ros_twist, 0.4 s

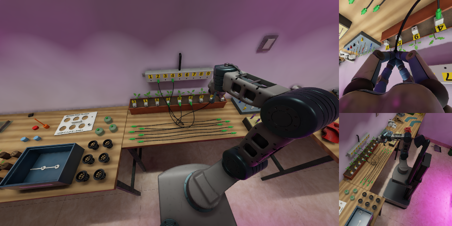R 533 -223 264, 48 -37 -80, 88 24 41, 2, tips 0 -13 160, 13 0 160, 0 8 157, -7 0 158. Base. Head -8 50. Camera 16 152 725, 64 -9 -77, -14 -99 0

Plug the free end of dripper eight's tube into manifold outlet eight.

twist: {linear: {x: 0.049, y: 0.080, z: 0.040}, angular: {x: 0.01, y: 0.01, z: 0.73}}
gripper: {position: 0.000}
thumb: {thumb_x: 0.000, thumb_y: -0.038, thumb_z: 0.045}
index: {index_x: 0.041, index_y: 0.000, index_z: 0.079}
middle: {middle_x: 0.000, middle_y: 0.043, middle_z: 0.074}
ring: {ring_x: -0.042, ring_y: 0.000, ring_z: 0.076}
cmd_vel: {linear: {x: 0.000, y: 0.000}, angular: {z: 0.000}}
head: {pan: 0.00, tilt: 0.00}
